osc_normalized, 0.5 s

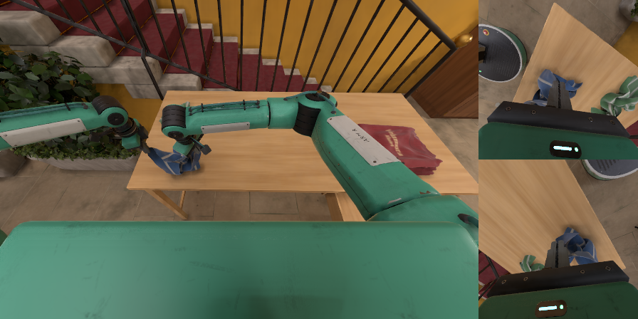R 497 169 1018, 25 -3 -97, -85 47 -23, 3. L 507 380 1007, 7 0 -100, 94 32 6, 2. Base. Head 0 57. Camera 125 3 1533, 54 0 -84, 0 -100 0

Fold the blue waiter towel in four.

[0.055, -0.319, 0.407, -0.148, 0.199, 0.355, 0.95, -0.043, -0.194, 0.478, 0.022, -0.095, -0.236, 0.96, 0.000, 0.000, 0.000, 0.000, 0.000]
